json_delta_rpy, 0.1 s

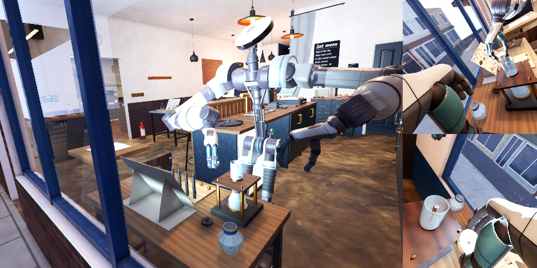R 532 38 968, 2 1 -100, 84 54 2, 50, tips 22 24 153, 34 94 154, 9 94 154. L 562 431 1051, 13 -23 -96, -47 84 -26, 68, tips 21 -14 153, 34 -102 155, 9 -102 154. Base. Camera 1310 658 1338, -73 -65 -22, -65 76 -6

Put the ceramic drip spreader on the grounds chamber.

{"right": {"position": {"x": -4.6, "y": 14.3, "z": 16.7}, "rotation": {"roll": -0.1, "pitch": -0.1, "yaw": 1.5}, "grip": 0.30}}
